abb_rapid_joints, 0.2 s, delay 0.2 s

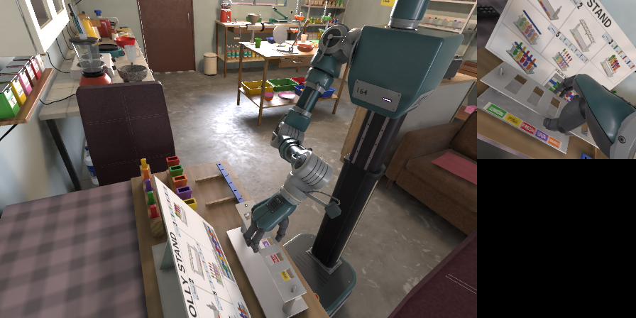R joints 26 3 -48 96 -11 -92 58, 523 61 130, 0 0 -100, 98 -21 0, 54, tips 17 12 125, 22 81 126, 3 81 126, -9 40 66, -21 39 60. Torso joints 847. Camera 851 315 673, -52 -62 -58, -79 61 6
MoveAbsJ [26.4,3.0,-47.9,96.0,-10.7,-92.4,57.6], vmax, fine, tool0;
g_MoveTo 53.7;
Set_thumb [16.9,12.3,125.2];
Set_index [21.6,81.4,125.9];
Set_middle [2.8,80.7,125.8];
Set_ring [-9.5,40.2,66.5];
Set_little [-21.3,39.0,59.9];
Set_torso [847.2];

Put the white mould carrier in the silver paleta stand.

MoveAbsJ [25.1,3.2,-48.3,93.7,-11.4,-89.2,58.6], vmax, fine, tool0;
g_MoveTo 39.0;
Set_thumb [17.0,22.5,124.6];
Set_index [21.6,76.6,125.7];
Set_middle [2.7,76.6,125.7];
Set_ring [-9.5,40.2,66.6];
Set_little [-21.2,39.0,60.0];
